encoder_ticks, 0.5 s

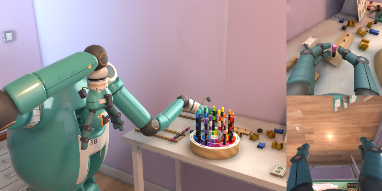R joints 108 78 -60 128 122 -99 0, 303 -189 334, 0 0 -100, 18 98 -1, 126, tips 0 -75 146, 12 74 147, -12 74 147. L joints 42 15 89 83 29 -72 21, 459 688 45, 86 27 -42, 31 -95 1, 16, tips 0 17 145, 12 -16 147, -12 -16 146. Torso joints 477. Base. Camera 829 -924 764, -44 84 -33, 89 45 -5
3272,2930,1364,3510,3434,923,2045,126,0,-75,146,12,74,147,-12,74,147,2524,2224,3066,2994,2378,1233,2288,16,0,17,145,12,-16,147,-12,-16,146,477,0,0,2048

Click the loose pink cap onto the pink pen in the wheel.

3272,2930,1364,3510,3434,923,2045,126,0,-75,146,12,74,147,-12,74,147,2524,2223,3066,2995,2378,1233,2288,5,0,15,145,12,-9,147,-12,-7,147,477,0,0,2048
